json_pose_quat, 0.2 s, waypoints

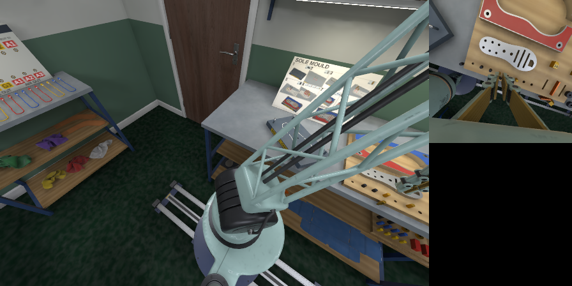R -430 -403 104, -2 0 -100, -97 -22 2, 8. Base. Camera 23 147 595, 36 -52 -77, -83 -56 0
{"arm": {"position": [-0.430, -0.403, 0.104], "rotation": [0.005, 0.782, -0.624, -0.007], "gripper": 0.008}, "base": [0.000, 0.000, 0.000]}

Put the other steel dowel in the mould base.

{"arm": {"position": [-0.379, -0.416, 0.109], "rotation": [0.002, 0.795, -0.607, -0.001], "gripper": 0.000}}
